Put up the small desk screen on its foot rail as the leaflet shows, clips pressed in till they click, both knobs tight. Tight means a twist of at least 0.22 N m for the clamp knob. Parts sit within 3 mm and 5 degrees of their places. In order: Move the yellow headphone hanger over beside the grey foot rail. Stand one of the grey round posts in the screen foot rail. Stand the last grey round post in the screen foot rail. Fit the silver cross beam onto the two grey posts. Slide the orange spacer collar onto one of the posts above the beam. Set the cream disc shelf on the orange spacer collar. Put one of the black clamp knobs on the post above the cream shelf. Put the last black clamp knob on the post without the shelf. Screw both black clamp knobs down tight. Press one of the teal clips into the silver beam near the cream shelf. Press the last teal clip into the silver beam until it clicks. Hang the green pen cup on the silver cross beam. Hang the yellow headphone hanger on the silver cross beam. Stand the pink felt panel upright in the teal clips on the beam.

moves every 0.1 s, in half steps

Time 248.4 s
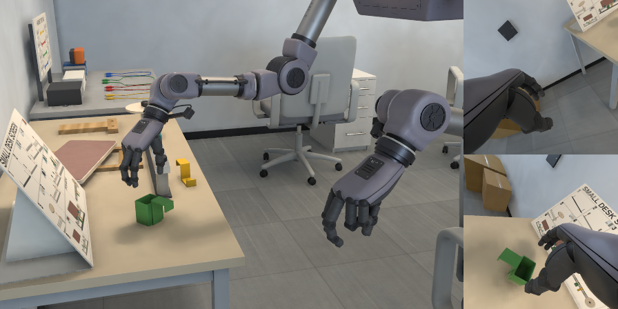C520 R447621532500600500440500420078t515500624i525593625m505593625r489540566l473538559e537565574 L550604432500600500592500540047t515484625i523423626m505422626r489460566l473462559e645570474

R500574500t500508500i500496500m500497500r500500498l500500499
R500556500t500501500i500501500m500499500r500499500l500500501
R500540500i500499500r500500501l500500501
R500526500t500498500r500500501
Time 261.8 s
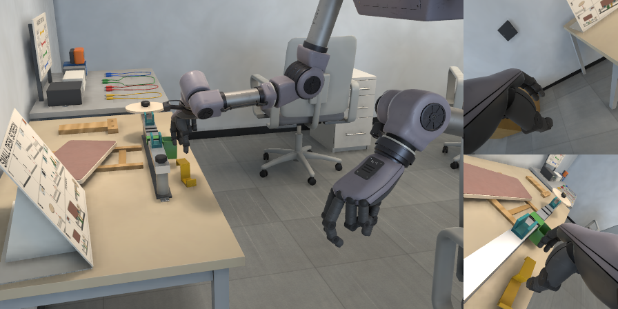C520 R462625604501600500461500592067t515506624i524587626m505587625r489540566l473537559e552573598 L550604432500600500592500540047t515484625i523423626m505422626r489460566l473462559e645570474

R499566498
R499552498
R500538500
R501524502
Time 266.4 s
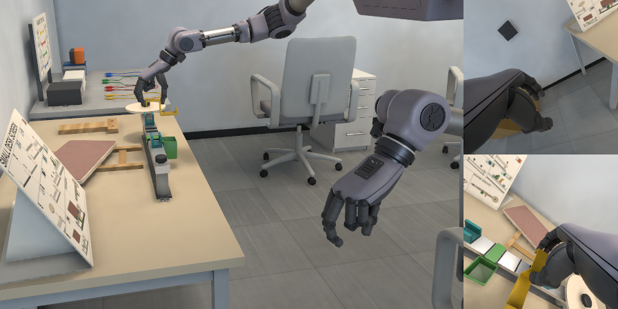C520 R435600649499600500403499477044t514516624i523575625m505575625r488543556l472540551e539538656 L550604432500600500592500540047t515484625i523423626m505422626r489460566l473462559e645570474

R501510502500498500500
R500506500
hold
hold
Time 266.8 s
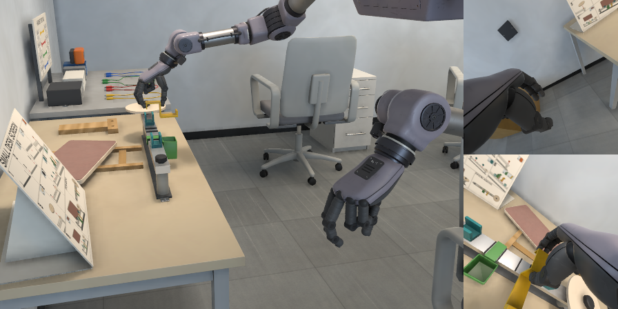C520 R435602649499600500403499476044t514516624i523575625m505575625r488543556l472540551e539539656 L550604432500600500592500540047t515484625i523423626m505422626r489460566l473462559e645570474

hold
hold
R500512500
R498526499t503521496m500489497
R497546497500502500500
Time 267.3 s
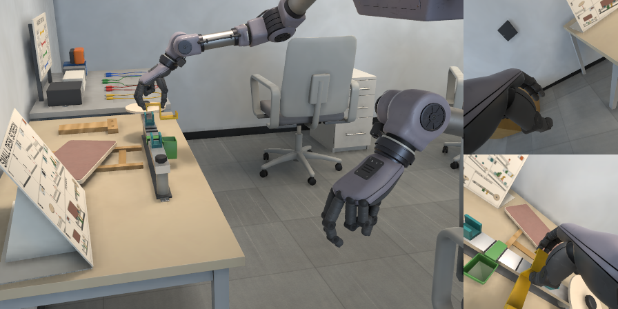C520 R435604649499600500403499476044t514516624i523575625m505575625r488543556l472540551e538541654 L550604432500600500592500540047t515484625i523423626m505422626r489460566l473462559e645570474

R495560497502502499500
R495564497
R495558495
R496538499
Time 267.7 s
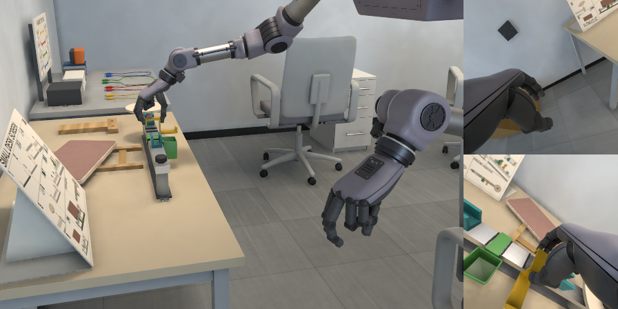C520 R434617648500600500403500477044t515516624i523575625m505575625r488543556l472540551e535548644 L550604432500600500592500540047t515484625i523423626m505422626r489460566l473462559e645571474

R498518501
hold
R500502500
hold
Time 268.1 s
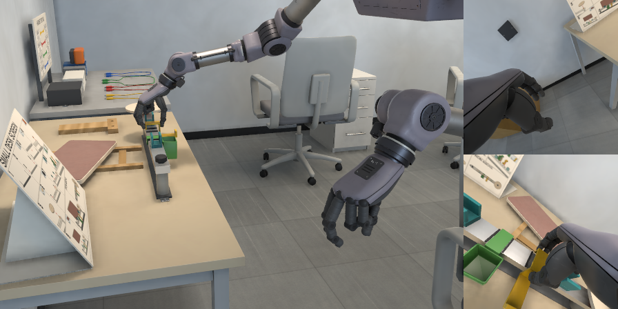C520 R434619648500600501403500477044t515516624i523575625m505575625r488543556l472540551e534549643 L550604432500600500592500540047t515484625i523423626m505422626r489460566l473462559e645570474

hold
hold
R498502499499498498500
R494506500
R493510498499498498500
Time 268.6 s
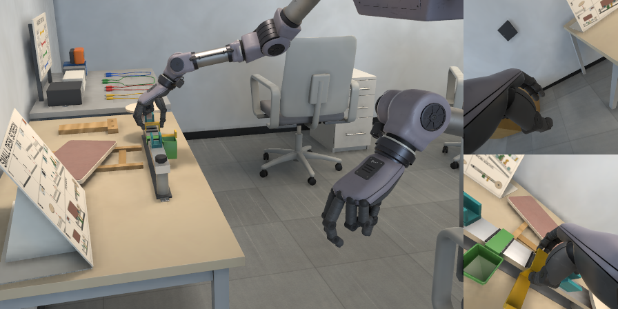C520 R433620648500600500403500476044t515516624i523575625m505575625r488543556l472540551e533549641 L550604432500600500592500540047t515484625i523423626m505422626r489460566l473462559e645570474

R496512499t501521495
R498512501500498500500
R500512500
R500512500
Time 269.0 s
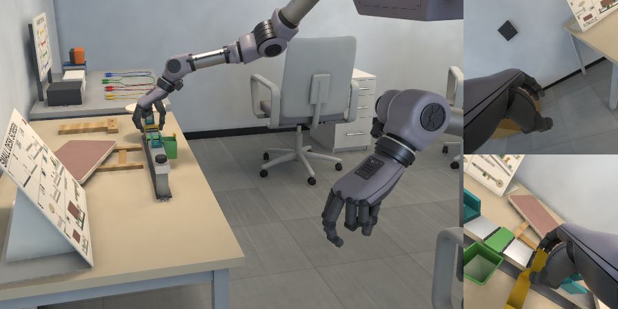C520 R432623648501600500403501475044t515516624i523575625m505575625r488543556l472540551e531549639 L550604432500600500592500540047t515484625i523423626m505422626r489460566l473462559e645570474

R500510500
R500506500
hold
R500500500
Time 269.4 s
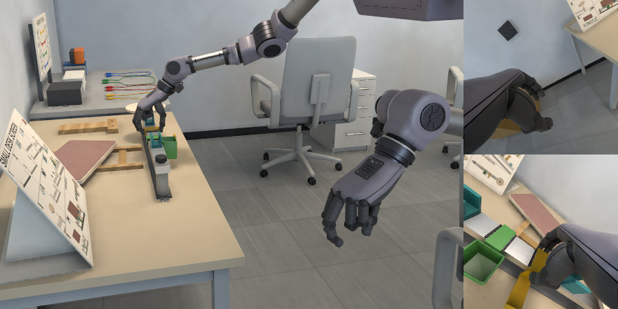C520 R433624648501600500403501475044t515516624i523575625m505575625r488543556l472540551e530550638 L550604432500600500592500540047t515484625i523423626m505422626r489460566l473462559e645570474

hold
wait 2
R500504500
R500508500
R500508500
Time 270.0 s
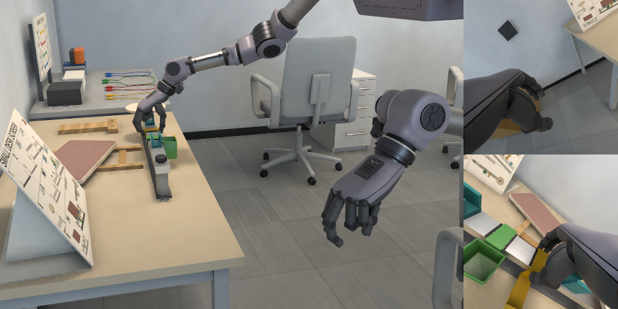C520 R433625648501600500403501475044t515516624i523575625m505575625r488543556l472540551e530550637 L550604432500600500592500540047t515484625i523423626m505422626r489460566l473462559e645570474

R498504501
R496502501
hold
R498502499
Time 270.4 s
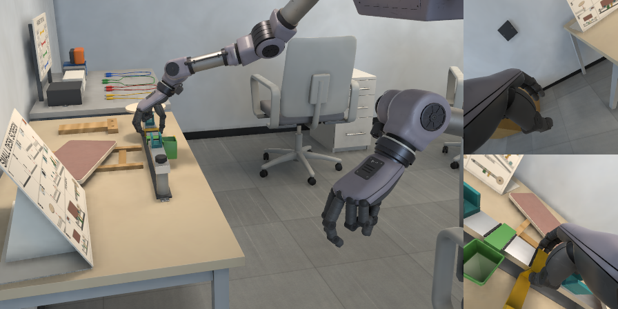C520 R432626648501600500403501475044t515515624i523574625m505574625r488543556l472540551e529550637 L550604432500600500592500540047t515484625i523423626m505422626r489460566l473462559e645570474

Rt501522496i499491498m500491498
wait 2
Rt500511499i500496500m500496499
R499500498t500501500i500500501m500499500
Rt500499500i500501500m500501500
R500500500
Ri500501500m500501500
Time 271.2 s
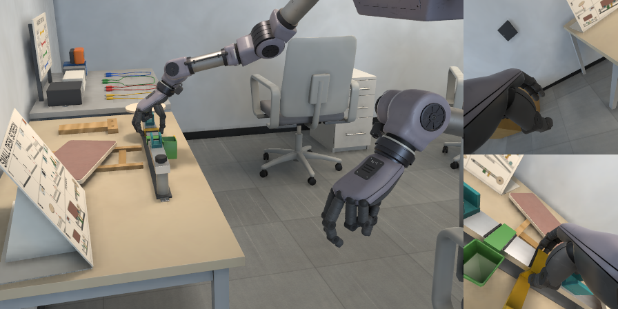C520 R432625648501600500403501475048t515513624i523575625m505575625r488543556l472540551e529550637 L550604432500600500592500540047t515484625i523423626m505422626r489460566l473462559e645570474

Rt501500500i500502500m500502500
Rt500496500i500505500m500505500
Rt500492500i501509500m500509500r500498505l500499504
Rt500494500m500508500r500499505l501498505
Rt500499500r500499505l501498506
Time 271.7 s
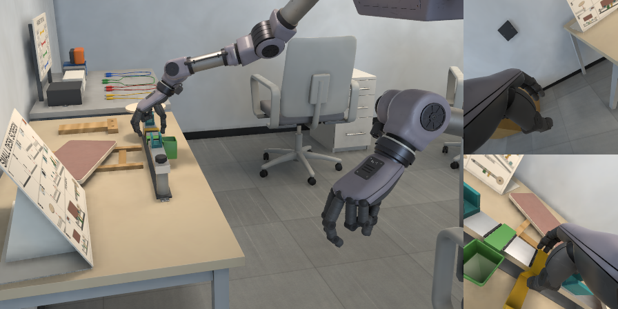C520 R432625648501600500403501475062t515506624i524584625m505583625r488541560l473539554e529550637 L550604432500600500592500540047t515484625i523423626m505422626r489460566l473462559e645570474

Rr500499505l500499504
R500494500r500499505l500500503 Lt500498500i500501500m500501500
R500484500 L498500501t500493499i500504499m500504499r500500499
R500468500 L495500503t500499500i500502500m500502500r500501500
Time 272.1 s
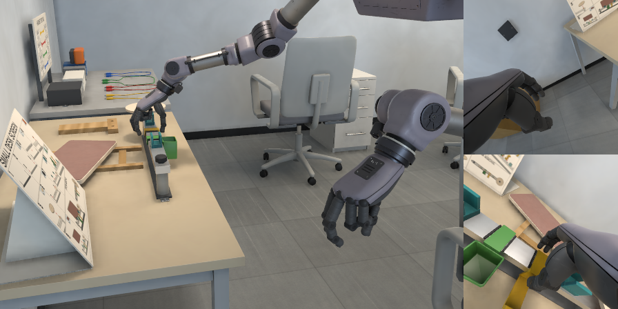C520 R432624648501600500403501475062t515508624i524585625m505585625r489540565l473538559e530550638 L550604432500600500592500540043t515482624i523424625m505424625r489460566l473462559e645571474

R499450498499500498500 L491500504502502501500t500495499i500503499m500503499
R503436487497504497500 L487500507t500502500i500499500m500499500r500500501
R507432471494508493500 L486500508502502501500
R513438449489514488500 L482500511504504501500m500499501
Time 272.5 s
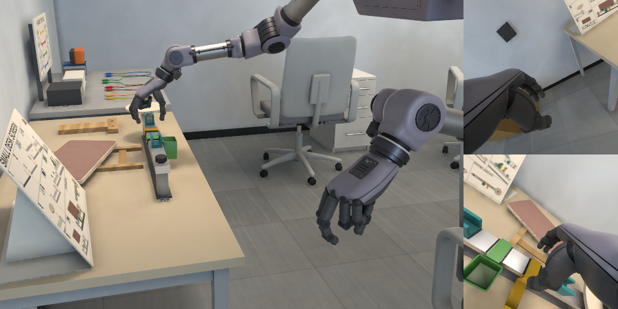C520 R433612645503600499402503478062t515508624i524585625m505585625r489540566l473538559e534547645 L547604433499600502592500539041t515481624i523425625m505425625r489460566l473462559e642572476

R519454429483520484500 L476500512504504501500
R526472408478526481500 L472500511504504501500
R528488395475530477500 L471502514504504501500
R531496389474534474500 L469500516505506503500
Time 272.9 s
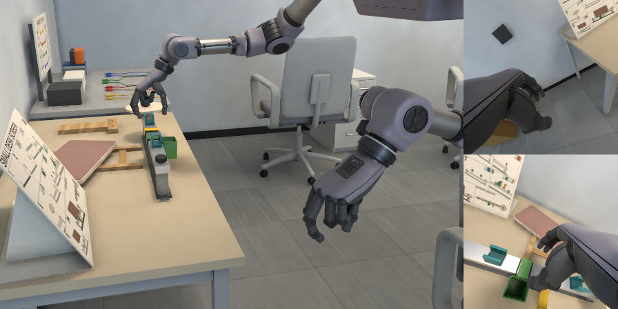C520 R438605626514598483401513495062t515508624i524585625m505585625r489540566l473538559e537549644 L542605436499600505593499536042t515482624i523425625m505424626r489460566l473462559e635574478

R531498382474534474500 L463500518507506502500
R532498386475532476500 L461500518507506502500
R533498388473532474500 L458502521509506502500
R534498386473534474500 L457502524509506504500
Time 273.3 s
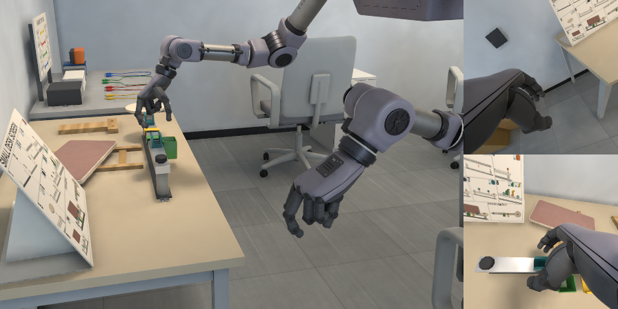C520 R445604601524588460406532515062t515508624i524585625m505585625r489540566l473538559e538558633 L534605441498599510595499532042t515482624i523425625m505424626r489460566l473462559e626575482

R532498386474534474500 L456500522509506504500
R534500384474534474500 L458500521507508502500
R534500386475532476500 L460500521507508502500
R536500385475532476500 L462502520507506502500
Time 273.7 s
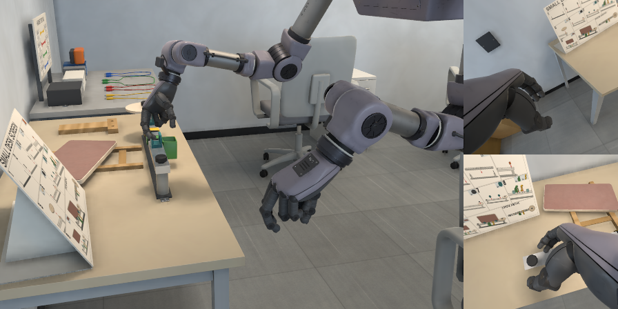C520 R452603576526574438420552529062t515508624i524585625m505585625r489540566l473538559e540565618 L525605446497599516596499527042t515482624i523425625m505424626r489460566l473462559e617576485

R535500388475532476500 L467500517507504502500
R535500383473534474500 L469500516507504502500
R536500385474534474500 L473500513505504503500
R537500387475532476500 L476500512505504503500
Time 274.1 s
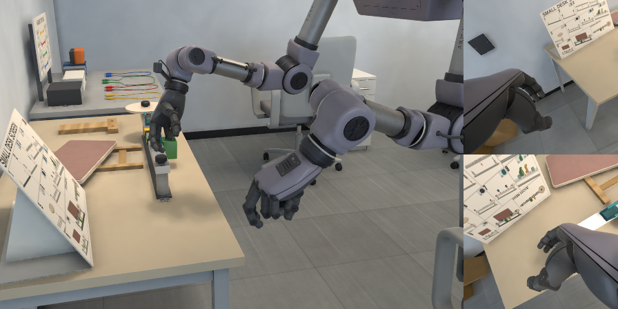C520 R459602551521556420439571535062t515508624i524585625m505585625r489540566l473538559e545571601 L518605449496598521597499523042t515482624i523425625m505424626r489460566l473462559e610576486

R535500389475530477500 L480500509504504501500
R533500398478528479500 L484502508
R529500414480526480500 L486500508502502501500
R521500439486518485500 L491500506
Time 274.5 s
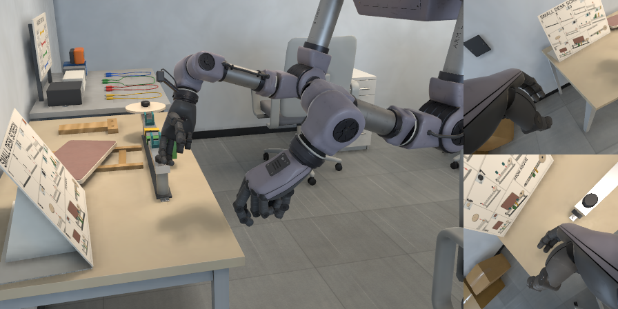C520 R466602529510540409458585533062t515508624i524585625m505585625r489540566l473538559e552573584 L514605451495597523598500521042t515482624i523425625m505424626r489460566l473462559e607575487

R515500461491512490500 L495500503
R507500478495506495500 L496500501
hold
hold
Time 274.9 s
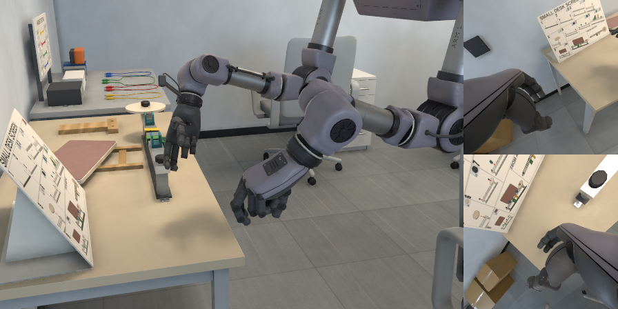C520 R467601523506535407464588531062t515508624i524585625m505585625r489540566l473538559e554573580 L513605452495597523598500521042t515482624i523425625m505424626r489460566l473462559e606575487

hold
B501498500
B503494498
B506487496
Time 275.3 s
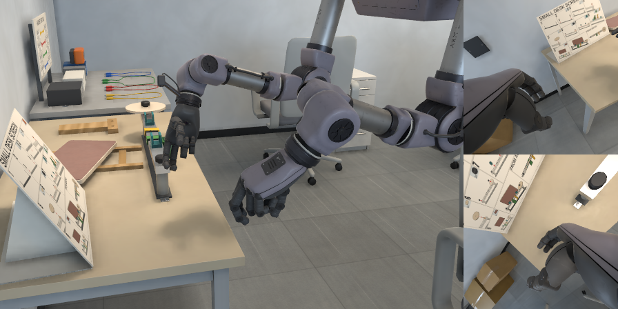C520 R466602524506535407464588531062t515508624i524585625m505585625r489540566l473538559e553573581 L512605453495597523598500521042t515482624i523425625m505424626r489460566l473462559e605575488

B509480494
B513473493
B516466491
B518460489
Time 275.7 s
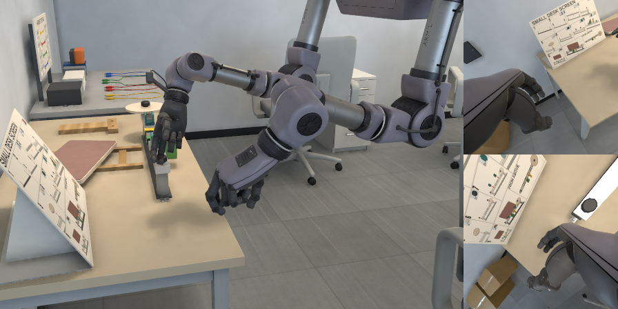C520 R456602536504535406465588532062t515508624i524585625m505585625r489540566l473538559e545573589 L500605464496597523598500519042t515482624i523425625m505424626r489460566l473462559e595575495

B520455487
B523450485
B525445484
B527441483
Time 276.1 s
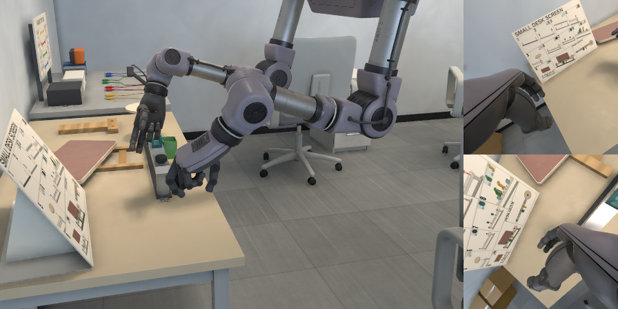C520 R437601559500535406466588533062t515508624i524585625m505585625r489540566l473538559e530573607 L478605485497597524599500514042t515482624i523425625m505424626r489460566l473462559e576575511

B528439483
B529436482
B530434481
B530434481
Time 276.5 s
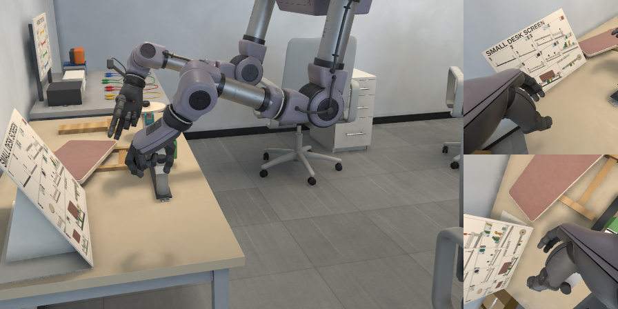C520 R416601589495535407468588535062t515508624i524585625m505585625r489540566l473538559e511573631 L453605512498597524600500509042t515482624i523425625m505424626r489460566l473462559e552575533

B531432481
B530433481
B530433481
B529437482
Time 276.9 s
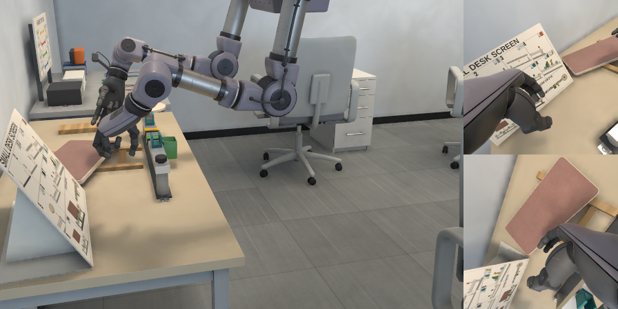C520 R396601621490535407470588537062t515508624i524585625m505585625r489540566l473538559e493573657 L428605542499597524600500503042t515482624i523425625m505424626r489460566l473462559e528575557

B528439483
B526442483
B524446484
B523450486
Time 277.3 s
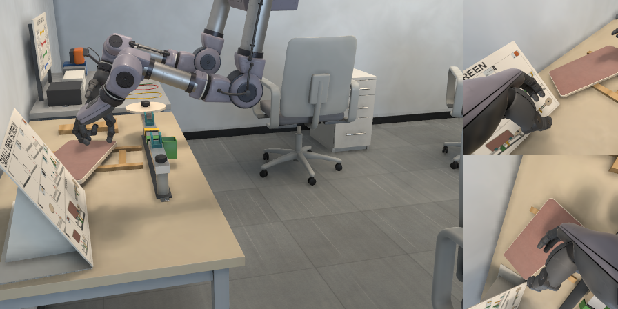C520 R382601645486535407472588538062t515508624i524585625m505585625r489540566l473538559e479573681 L411605565501597524600500499042t515482624i523425625m505424626r489460566l473462559e509575579

B521456488
L501500498 B518461489
B515468490
B512473492
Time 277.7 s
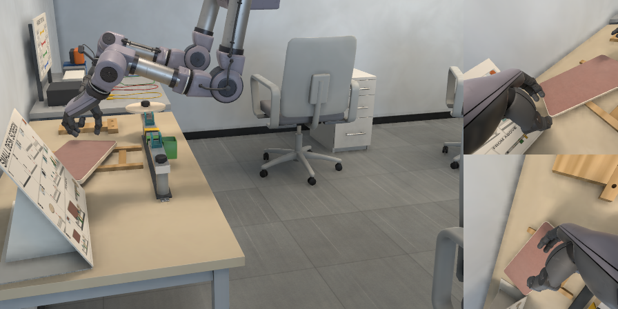C520 R371601665483535408473588539062t515508624i524585625m505585625r489540566l473538559e469573698 L398605584501597524600500496042t515482624i523425625m505424626r489460566l473462559e496575595

B509480494
B506487497
B503494499
hold
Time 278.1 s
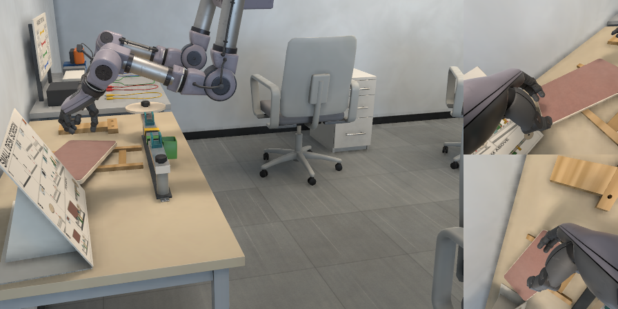C520 R367601672482535408474588539062t515508624i524585625m505585625r489540566l473538559e466573704 L393605591502597524600500494042t515482624i523425625m505424626r489460566l473462559e492575601

hold
hold
hold
R499516504501500496500t500502500i500499500m500499500 L499516504
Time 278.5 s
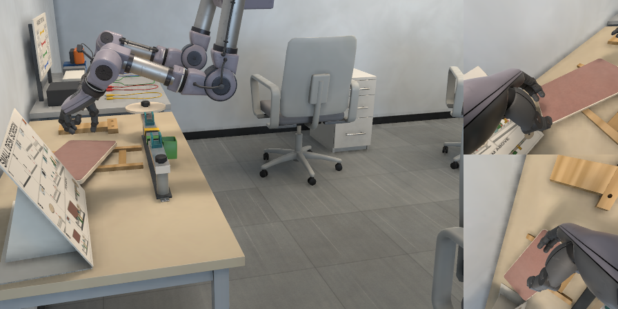C520 R368602672482535408474588539062t515508624i524585625m505585625r489540566l473538559e466573704 L393605591501597524600500494042t515482624i523425625m505424626r489460566l473462559e492575600

R500538508503500489500t500505500i500496500m500496500 L498534509
R498564517507502480500t500506500i500495500m500495500 L496560518500502500500
R498586523507502473500t500505500i500495500m500495500 L493578522
R498594523509502471500t500504500i500495500m500495500 L494586524
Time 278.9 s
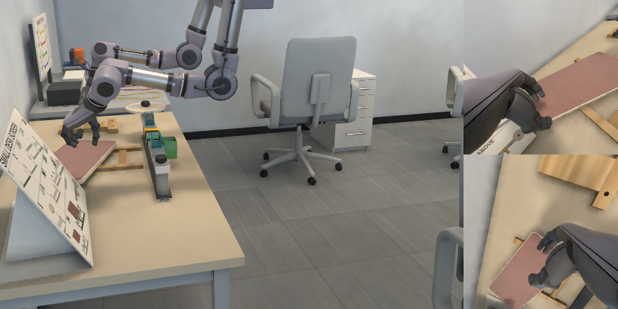C520 R368617676487541410488590543051t515514624i523579625m505580625r489540566l473538559e461571706 L392619594502597524600499493042t515482624i523425625m505424626r489460566l473462559e492575603

R497592521509502471500t500504500i500495500m500495500 L495586522501502502500
R497578513507502478500t500499500i500499500m500499500 L497574513
R500564506504502484500t500505500i500497500m500498500 L500562506
R501546502504500491500t500501500i500499500m500499500 L501546502
